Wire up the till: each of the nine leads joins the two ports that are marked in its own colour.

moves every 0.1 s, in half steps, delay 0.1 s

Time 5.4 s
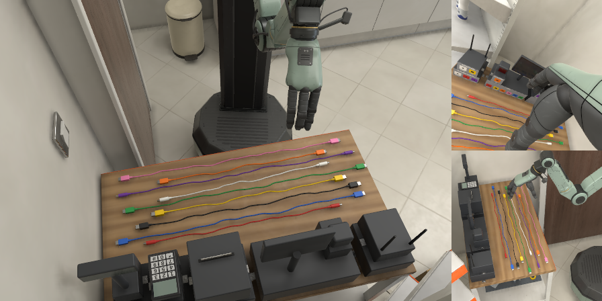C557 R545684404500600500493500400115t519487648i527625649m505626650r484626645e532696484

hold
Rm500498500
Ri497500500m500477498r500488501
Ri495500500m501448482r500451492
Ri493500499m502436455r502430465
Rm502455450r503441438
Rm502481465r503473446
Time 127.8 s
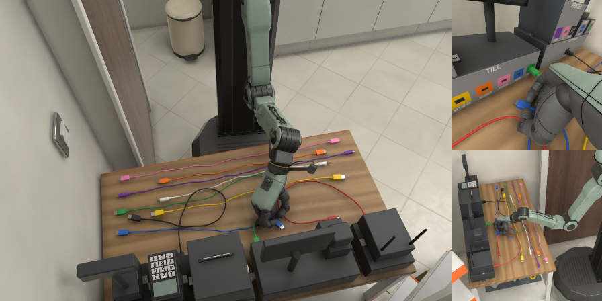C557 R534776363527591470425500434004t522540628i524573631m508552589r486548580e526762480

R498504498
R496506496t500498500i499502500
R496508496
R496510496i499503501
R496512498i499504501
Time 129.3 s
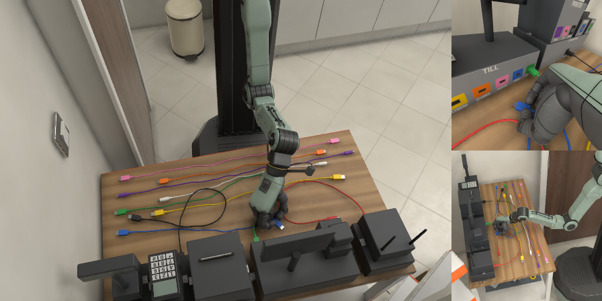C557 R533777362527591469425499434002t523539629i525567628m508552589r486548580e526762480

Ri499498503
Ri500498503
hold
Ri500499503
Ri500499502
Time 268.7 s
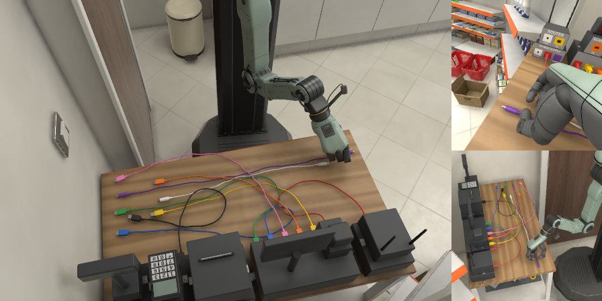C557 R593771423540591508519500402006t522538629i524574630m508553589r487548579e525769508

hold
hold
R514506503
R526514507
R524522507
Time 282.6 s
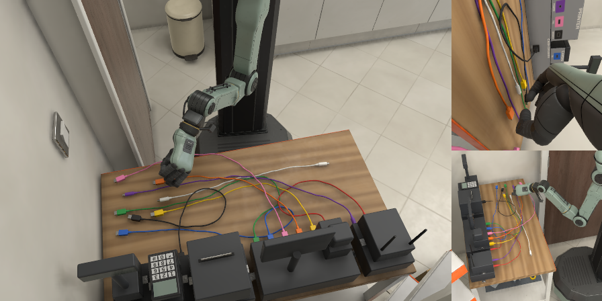C557 R444767399429568481520493402009t522537629i524577631m508553589r487549580e512769505

R478542497
R488538498
R496530500
R500516500
hold
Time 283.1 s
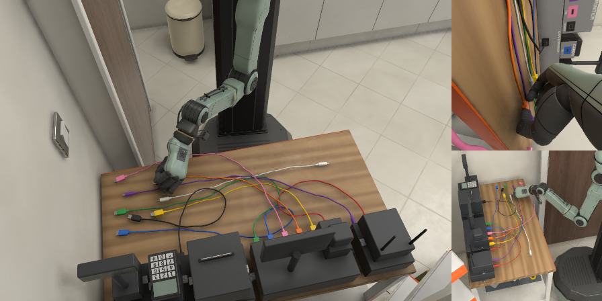C557 R439776398429568480520492402008t522537628i524576630m508553589r487549580e512769506

Rt501502500i500496500
Rt501503500i501495500
R500512500
Ri500500499
Rt501502501i500501500
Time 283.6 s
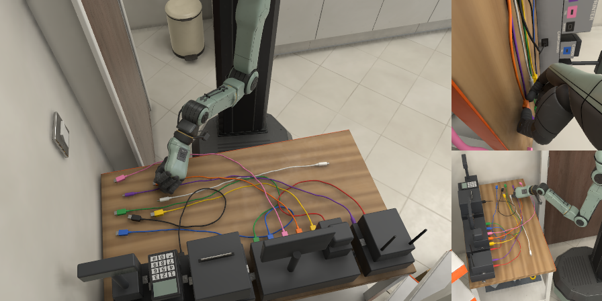C557 R439776398429568480520491402005t522540628i524575631m508553589r487549580e512769507

hold
Rt501499500i501496499
Rt502504497i502490496m500500497r500500497
Rt502510495i503485494m500500496r500500496
Rt502511495i503486494
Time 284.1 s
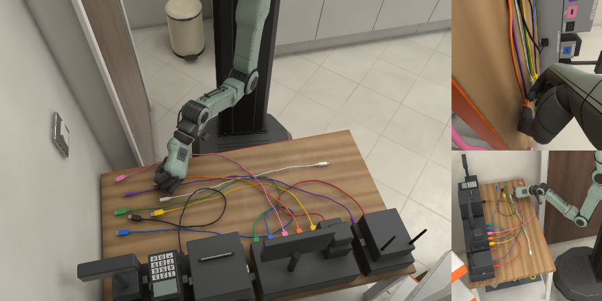C557 R439777398429568480520491402003t522541627i524575630m508553589r487549579e512769507

Rm500500496r500500497
Ri502486494m500500496r500500497
Rt502511495m500500496r500500497
Rm500500496r500500497
Rm500500496r500501497
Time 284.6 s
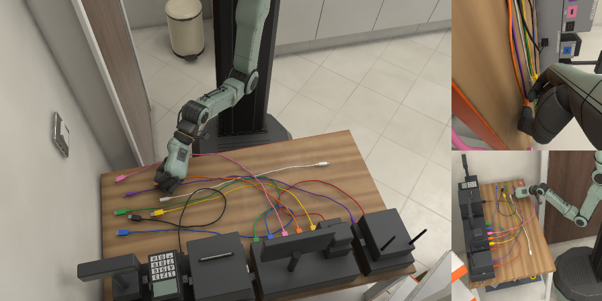C557 R439777398429568480520491402002t522542627i524574630m508553582r487549573e512769506

R502498502502498500500
R506472502502494500500m500501497r500501497
R522446497502488500500
R548430492500482500500i503487494m500501498r500501498
R570436489500476500500t500510495i502488495
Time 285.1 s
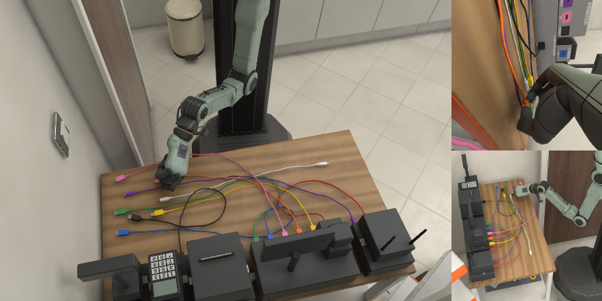C557 R441771397430568477524492403002t523542628i524573630m508554577r487550569e511769505

R583448485502470500500t501511494i502487494r499502499
R591460483502468500500t501513494i502486493
R595468480500466500500
R597474480500464500500
R595478480500462500500
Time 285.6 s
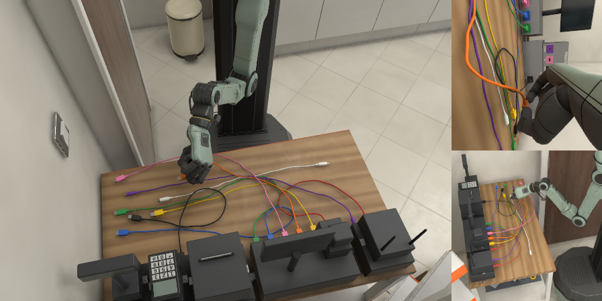C557 R464757393439568459550493413003t522541628i524572631m508554576r486552567e511769503

R593482480502462498500
R591486481502462498500
R591488481500462498500
R591490481500462500500
R591490481500462500500
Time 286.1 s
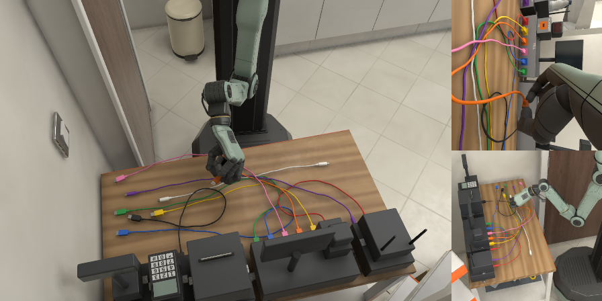C557 R491753386456568441576494436003t522541628i524572631m508554576r486552567e512768499

R589492479500462498500
R589492477500462498500
R591494477502462500500
R593496474502462500500
R595498472500462498500
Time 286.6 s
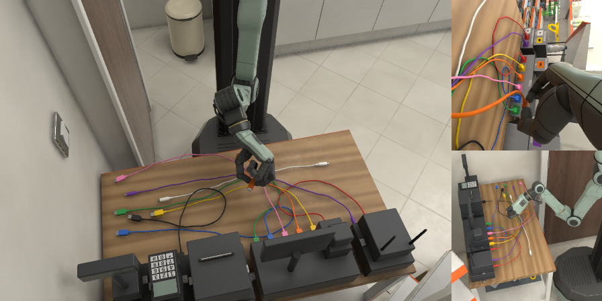C557 R516750380478568430594495466003t522541628i524572631m508554576r486552567e513766490

R597496470500462498500
R597496470500464500500
R597500466500466500500
R597502462500468498500
R588502457500470498500
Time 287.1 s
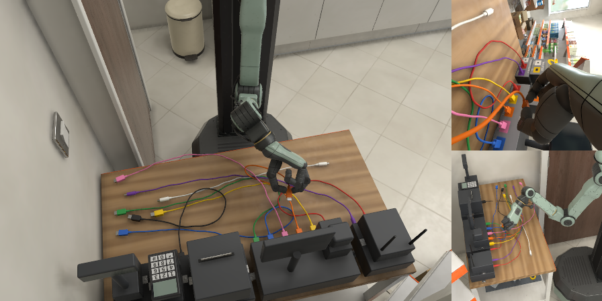C557 R544750371503568427600495499003t522541628i524572631m508554576r486552567e516761478

R576502453500476500500
R558502452500482500500
R538502455500490498500
R521502465500496498500
hold
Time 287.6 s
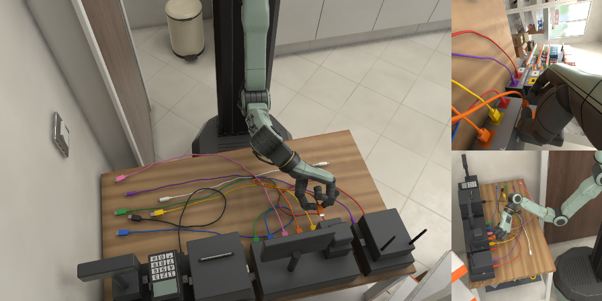C557 R563750359517568429598495519003t522541628i524572631m508554576r486552567e521754464

Rt502512494i502488493
R498500500t501507497i501492496
Rt501505498i501494497
hold
R502500498
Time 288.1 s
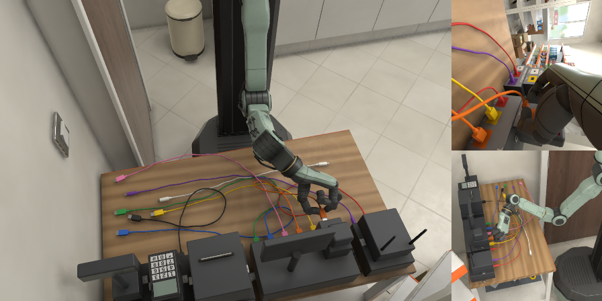C557 R564751357518568429598495519003t523541628i524572631m508554576r486552567e521753462

R504498494500500498500
R506498492500500496500
R504500492
R502500492
R502500494
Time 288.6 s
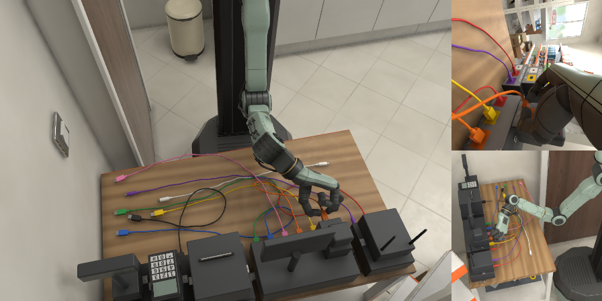C557 R564750355519568429598493519003t523541628i524572630m508554576r486552567e521752461

R502500494
R502502490t500507497i501493497
R502502490t501509496i502491496
Rt501510495i502490495
Rt501512495i502489495
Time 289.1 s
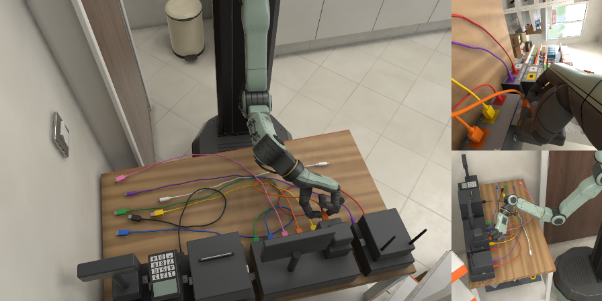C557 R565750354519568429598493519003t523541628i524572630m508554576r486552567e521752460

Rt500513494i502487494
Ri502487493
Rt501519490i503482490r500499500
R502502492t503525485i505477485
R502502490i503476485
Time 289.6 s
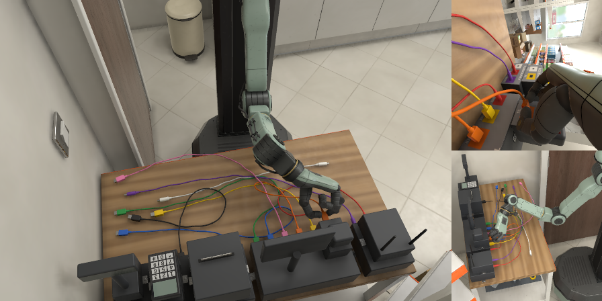C557 R565750354519567429598493519002t523541628i527572630m508554576r486552567e521752460

R504500490t503526485
R503500484t504526485
R503500480
R501502480500500500500
R501506484
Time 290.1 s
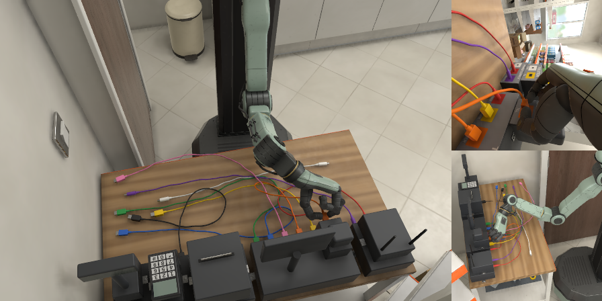C557 R565750352519567429598493519003t523541628i524572631m508554576r486551567e522751459

hold
hold
R502502492t501517491i503484491
R502500496t500503499i500497499
Rt500499500i500501500
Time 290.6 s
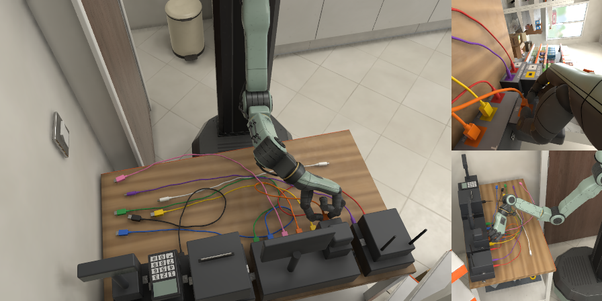C557 R565750352519568429598493520003t523541628i524572631m508554576r486551567e522750458

hold
Rt500499500i500501500
Rt500498500i500501500
Rt500498500i500502500
R498498502t500498500
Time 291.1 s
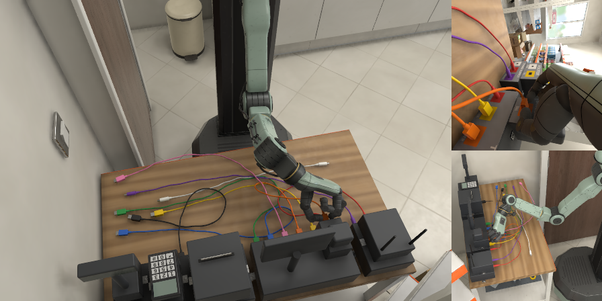C557 R565750351519568429598493519006t523539628i524574631m508554576r486551567e522750458

R485488515500502500500
R471480527502506500500m500499506r500498505
R459482526506516502500t499500500m500498508r500499506
R453490516508528502500m500499508r501499506
R452496510510532502500m500500506r501499506
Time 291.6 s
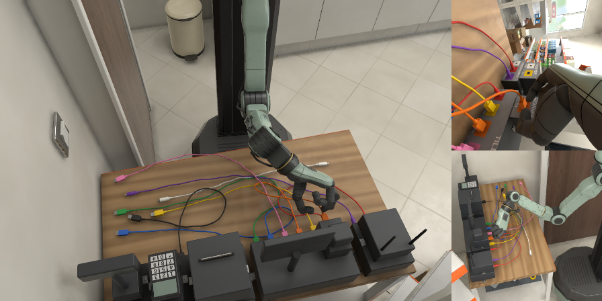C557 R558746356512570429599493510007t523537628i524575631m508552582r486550572e520752461

R454500506512534502500m500500505r500499505
R456498504512536500500r500499504
R458498506510536500500m500500503
R460500506510536500500r500500502
R464502505510536500500r500500501
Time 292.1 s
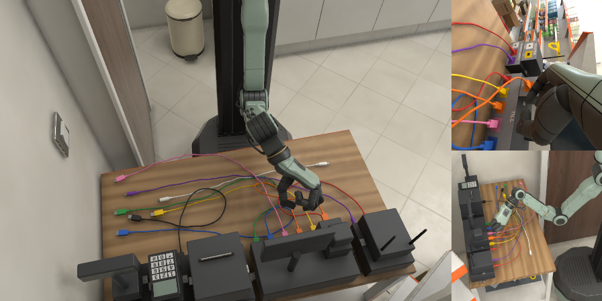C557 R545747358490577437597493477007t523538628i524575631m508552589r487548579e519755465

R464500505510534498500
R464500505510534498500
R464502503510536496500
R466502503510536496500
R466500505510534496500
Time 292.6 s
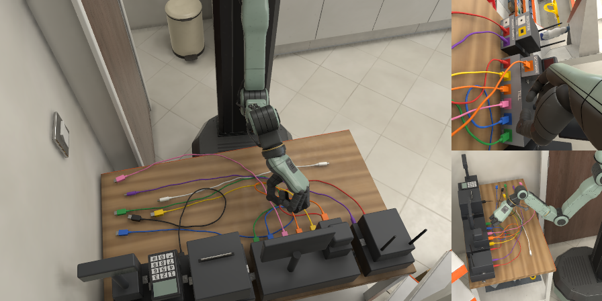C557 R534747360474583451583494445007t523538628i524575631m508552590r487548580e520755466

R468500505510534496500
R468502503508536494500
R468502503508536494500
R468502505508534494500
R468502503506534492500
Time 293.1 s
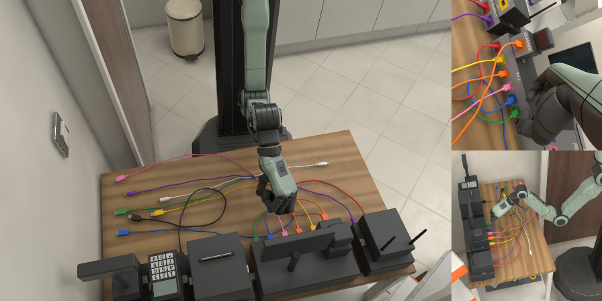C557 R524748362466589469560495420007t523538628i524575631m508552590r487548580e521755465

R468502503506536492500
R468502505506536492500
R470502505506534492500
R470502505506534490500
R470502505504534490500
